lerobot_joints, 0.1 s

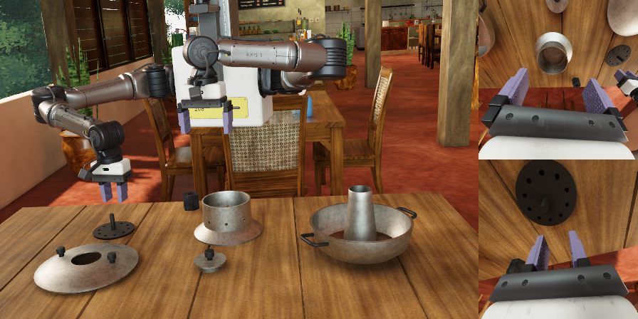R joints 86 42 -99 108 83 -80 65, 493 -181 83, 0 0 -100, 2 -100 0, 36. L joints 103 30 -90 88 101 -97 59, 565 135 293, 0 0 -100, 0 -100 0, 94. Torso joints 284. Base. Camera 1611 530 526, -92 -28 -27, -27 96 -7
{"right_j1.pos": 86.3, "right_j2.pos": 42.0, "right_j3.pos": -99.4, "right_j4.pos": 108.0, "right_j5.pos": 83.5, "right_j6.pos": -79.7, "right_j7.pos": 65.4, "right_grip.pos": 39, "left_j1.pos": 103.2, "left_j2.pos": 29.9, "left_j3.pos": -89.9, "left_j4.pos": 87.8, "left_j5.pos": 101.3, "left_j6.pos": -97.0, "left_j7.pos": 58.6, "left_grip.pos": 100, "t1.pos": 284.1, "forward.pos": 0.0, "left.pos": 0.0, "turn_left.pos": 0.0}

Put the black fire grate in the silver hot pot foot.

{"right_j1.pos": 86.0, "right_j2.pos": 38.4, "right_j3.pos": -98.4, "right_j4.pos": 100.6, "right_j5.pos": 84.6, "right_j6.pos": -79.9, "right_j7.pos": 61.5, "right_grip.pos": 39, "left_j1.pos": 103.2, "left_j2.pos": 29.9, "left_j3.pos": -89.9, "left_j4.pos": 87.8, "left_j5.pos": 101.3, "left_j6.pos": -97.0, "left_j7.pos": 58.6, "left_grip.pos": 100, "t1.pos": 284.1, "forward.pos": 0.0, "left.pos": 0.0, "turn_left.pos": 0.0}
